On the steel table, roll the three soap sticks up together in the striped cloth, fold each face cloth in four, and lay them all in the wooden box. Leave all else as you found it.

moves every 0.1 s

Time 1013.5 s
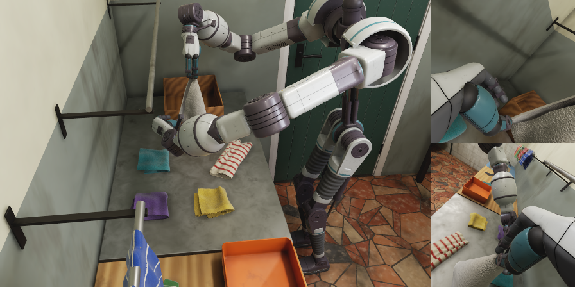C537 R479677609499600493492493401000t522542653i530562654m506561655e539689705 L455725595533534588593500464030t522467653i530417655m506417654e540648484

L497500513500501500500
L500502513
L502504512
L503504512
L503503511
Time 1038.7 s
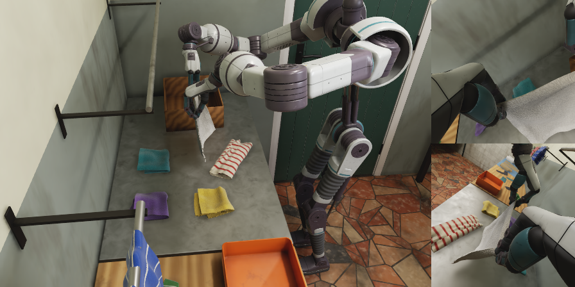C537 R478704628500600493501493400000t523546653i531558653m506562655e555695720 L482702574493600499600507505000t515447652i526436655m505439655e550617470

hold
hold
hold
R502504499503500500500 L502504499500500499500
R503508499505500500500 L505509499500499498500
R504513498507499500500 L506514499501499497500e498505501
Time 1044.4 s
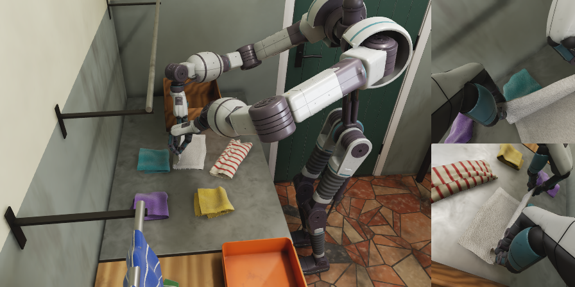C537 R464750626499594534501534406000t523545653i531557653m506561655e545699702 L462748572479598500598521500000t516448652i526436655m505439655e545649478

R517505502 L516506501500501507500e508512492
R517508501 L516509501500502507500
R517509501 L514510500500502507500
R517511501 L514512500500501506500t508479492
R516512501 L514513500500501505500
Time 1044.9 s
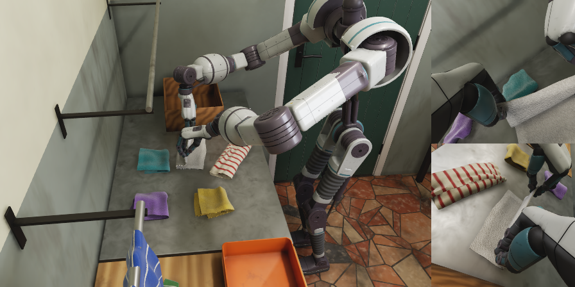C537 R473754627499594535501535406000t523545653i531557653m506561655e551702707 L470752573467594501594533497000t516448652i526436655m505439655e549657474

R514510501 L513511501500501505500
R513511501 L513511501500501504500e505511499
R514512501 L513513501500500503500e504511500
R513511501 L512512500500500503500e504512500
R513512501 L513513501500500503500e505513500
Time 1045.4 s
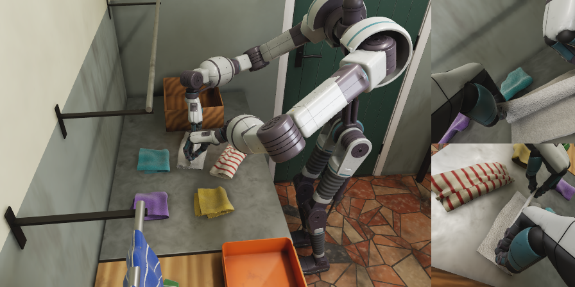C537 R480759627499594535501535406000t523545653i531557653m506561655e556705710 L476758574461592502592539497000t516448652i526436655m505439655e552663474

R513512501 L512513500500500503500e505513500
R511509501 L511511501500500503500e504511501
R510511501 L511512500500500502500
R507508500 L508509500
R505505500 L505507500500500501500
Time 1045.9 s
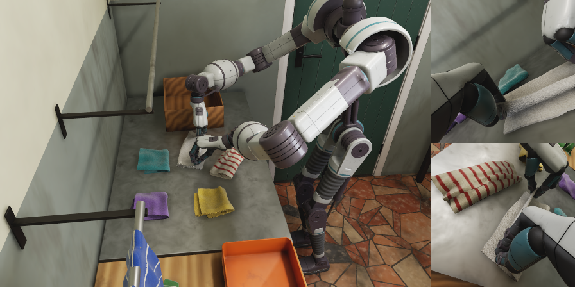C537 R486765628500594534501534406000t523545653i531557653m506561655e560707712 L482763574457590502590543497000t516448652i526436655m505439655e554669474

hold
hold
hold
hold
hold
R500501500t500513495i499496498m500499497 Lt507489496i503510496m501501498
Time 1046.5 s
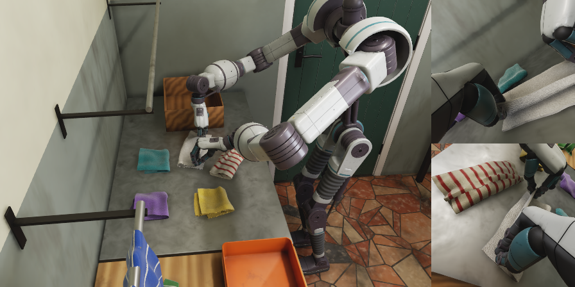C537 R486765628500594534501534406000t523545653i531557653m506561655e560708712 L482764574456590502590544497000t516448652i526436655m505439655e554670474

Rt499498499i499514502m500513500 L500500500t506507500i502492500m500490500
Rt499487500i499522501m500524502 Lt505519502i502482501m499479500
Rt499484501i500522501m500519500 Lt505521502i501481501m500484501
Rt500488501i499521500m500514499 Lt502515501i501485499m501487500
Rt500496501i499516500m501508499 Lt501505500i500494499
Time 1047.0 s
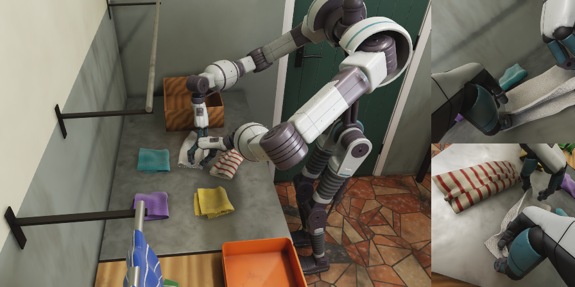C537 R486765628500594534501535406029t521532653i530580654m506584654e560708712 L482764574456590502590544497030t521468654i530418655m505419655e554670474

Rt500499500i499513500
Lt500499500
Rm500499500
Ri499505501m500497499
Ri500504501m500496499
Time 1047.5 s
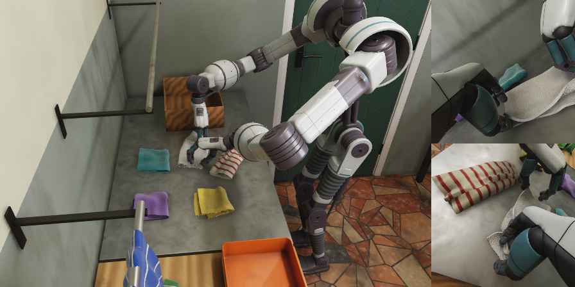C537 R486765628500594534501534406037t521532653i529588653m506590654e560708712 L482764574456590502590544497033t522469653i529415654m506416654e554670474

Ri500503502m500494499
Ri500503502
Ri500502502m500494500
Rm500494500
hold
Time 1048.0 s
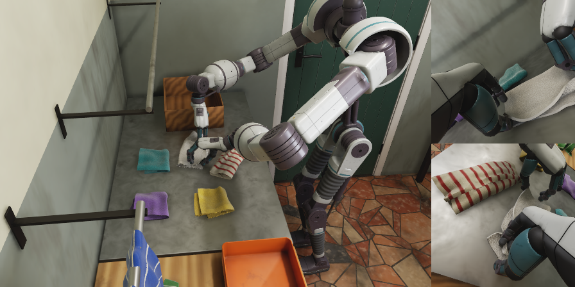C537 R486765627500594534501534406034t521531653i529585655m506586655e560708712 L482764574456590502590544497033t522468653i529415654m506416654e554670474

R500501501500500500500i501503501
Rm500496499
hold
Ri500503501
R501501501m501499499 L501500500
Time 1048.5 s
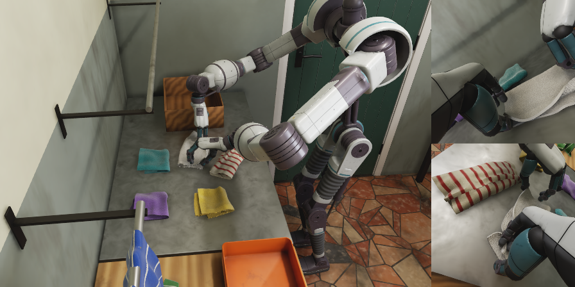C537 R486765628500594534501534406032t521531653i530586655m506582654e560708713 L482764574456590502590544497033t522468653i529415654m506416654e554670474

R501501501500500500500i500502500
R501500500m500501500 L501499500500500499500
R501500500i500501500 L501499500
R501500500499500500500m500502500 L501499500
R501500501m500502501 L502500501
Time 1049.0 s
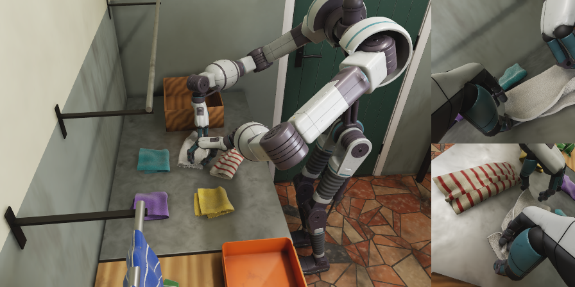C537 R487765628499594533501533406032t521531653i530586655m506582654e561708713 L483764574457590502590543497033t522468653i529415654m506416654e554670474

R501499501i501500500m500503501 L502499501500500499500
R501498500 L502498500
R501496500499500500500i500499500 L502496500500500499500
R501494501 L503494500500500498500
R502491501498500500500 L503491499500500498500e498490497
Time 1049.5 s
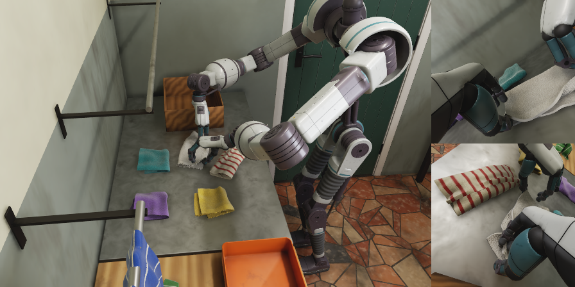C537 R488763628499595532501532405033t521531653i530586655m506584654e561707714 L484762574459591502591541497033t522468653i529415654m506416654e555669473

R502489501i499499499 L503490499500500497500
R501489501498500500500 L503490499500500497500
R500489501 L501489498500500497500
R500488501498500499500 L499489495500501495500
R500486502498501499500 L499488493500501494500
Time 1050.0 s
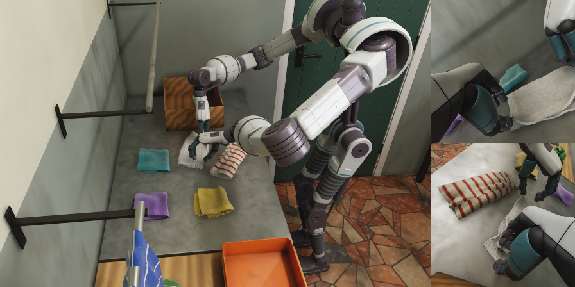C537 R488757628500596529501529404033t521531653i529584654m506585654e561706717 L486757573464593502593536496033t522468653i529415654m506416654e554663470

R500486502498502500500 L498486490500502494500e502477490
R500486502498503500500 L498486488500503493500
R500485502498503500500 L497486487500503492500
R500486503498502500500 L497489486500503492500
R500487503498502500500 L496492486499504493500
